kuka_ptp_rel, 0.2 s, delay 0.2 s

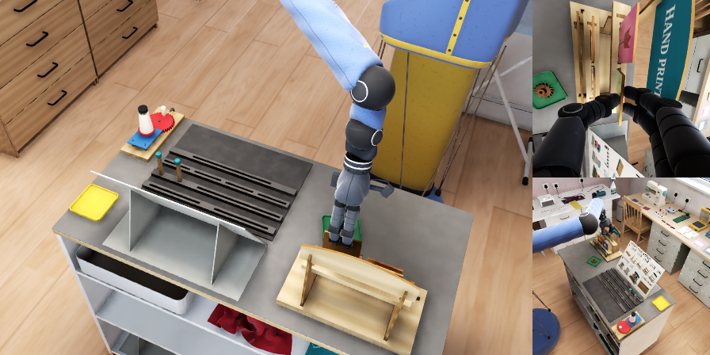R joints 104 18 -111 82 -62 0 154, 966 1 1094, 33 9 -94, 94 3 33, 2, tips 0 -13 176, 15 11 178, -15 11 179. Torso joints 803. Base. Camera 1704 129 2095, -61 -27 -74, -44 90 3

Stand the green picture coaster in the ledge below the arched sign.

PTP_REL {A1 -0.08, A2 -0.08, A3 -0.01, A4 -0.11, A5 0.02, A6 -0.04, A7 -0.03}
GRIP(0.0)
